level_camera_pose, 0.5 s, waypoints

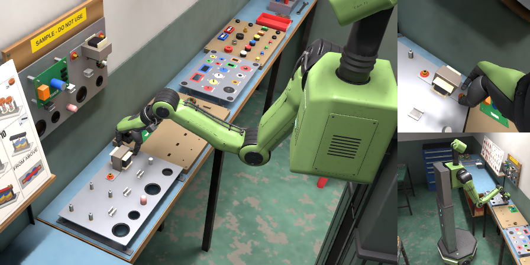R -135 973 1084, -2 100 -7, -92 0 38, 9, tips 11 28 125, 16 62 125, 7 43 75, -10 40 66. Base. Camera 1011, 5 63 77, 100 -8 0
R466743521498600493408500538009t500500500i500500500m500500500r500500500 B500500500

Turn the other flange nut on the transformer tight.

R469743526497600494411500545006t505504500 B500500501
